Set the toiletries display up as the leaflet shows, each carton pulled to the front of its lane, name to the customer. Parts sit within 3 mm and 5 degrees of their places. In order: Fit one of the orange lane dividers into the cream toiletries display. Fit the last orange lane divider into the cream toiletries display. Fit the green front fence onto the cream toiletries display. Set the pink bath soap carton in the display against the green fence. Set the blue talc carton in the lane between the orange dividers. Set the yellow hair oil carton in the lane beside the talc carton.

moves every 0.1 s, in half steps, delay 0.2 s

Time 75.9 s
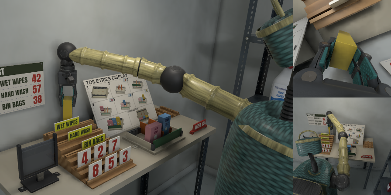C520 R418620557500600500401500485039e535580535

R548408479502552500500
R561444477500556500500
R569470474498556500500e587440573
R575482475498562498500e591432560
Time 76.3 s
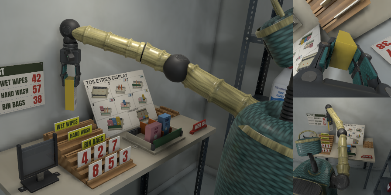C520 R424596555500600501400500507039e539567534

R586486480498574498500e597442559
R591492485498580500500e595454559
R595494499498586500500e599458555
R596490507498590498500e595458543
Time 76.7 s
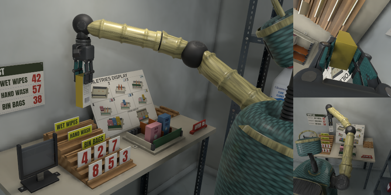C520 R439591549500600502415499552039e558554548

R595490513498596498500
R596490519498600500500
R594490525498602500500
R594488525498602498500
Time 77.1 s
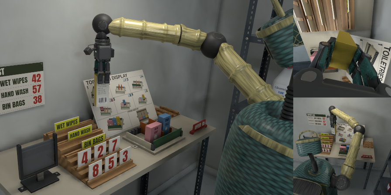C520 R460589550500600501466499594039e579545559

R592488523500602498500
R592490525500602498500
R595490527500602500500
R597488529500602500500
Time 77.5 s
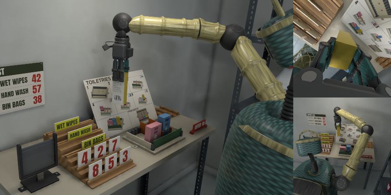C520 R480587556500600500540500592039e600536562

R599486527500602500500
R601486526500602498500
R605486530500600498500
R609486531500598498500
